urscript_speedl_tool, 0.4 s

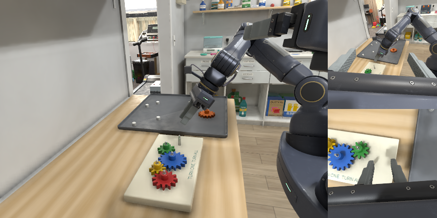R 57 312 702, -58 81 -1, 0 1 100, 35. L 188 32 360, -15 13 98, 97 20 13, 110. Camera 424, -1 36 93, 100 4 0

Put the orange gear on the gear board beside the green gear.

speedl(in_tool([-0.103, 0.210, -0.080, -0.35, -0.06, 0.51]), a=5) # right
rq_move(175) # right
speedl(in_tool([0.000, 0.000, 0.001, 0.00, 0.00, 0.00]), a=5) # left
rq_move(0) # left
